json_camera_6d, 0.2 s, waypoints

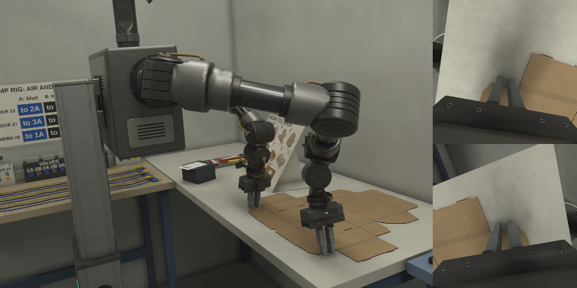R 305 291 1063, 15 99 2, -93 15 -32, 14. L 137 225 1432, -2 92 39, 88 -17 44, 14. Base. Camera 540, -7 -98 -21
{"right": {"position": [0.305, 0.291, 1.063], "rotation": [0.323, -0.034, -0.946, -0.934, 0.149, -0.324], "gripper": 0.014}, "left": {"position": [0.137, 0.225, 1.432], "rotation": [-0.475, -0.352, 0.806, 0.880, -0.169, 0.445], "gripper": 0.014}, "base": [0.000, 0.000, 0.000]}

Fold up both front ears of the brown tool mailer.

{"right": {"position": [0.302, 0.291, 1.065], "rotation": [0.321, -0.031, -0.947, -0.935, 0.149, -0.322], "gripper": 0.014}, "left": {"position": [0.136, 0.226, 1.427], "rotation": [-0.476, -0.350, 0.807, 0.879, -0.170, 0.445], "gripper": 0.014}, "base": [0.000, 0.000, 0.000]}
